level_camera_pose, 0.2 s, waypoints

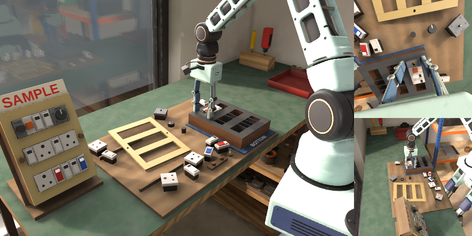R 106 524 1009, 0 100 0, -71 0 71, 54. Base. Camera 611, 1 49 87, 100 -2 0
R526631502500600500429500571054 B500500500

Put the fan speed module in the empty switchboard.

R524624503500600500429500571054
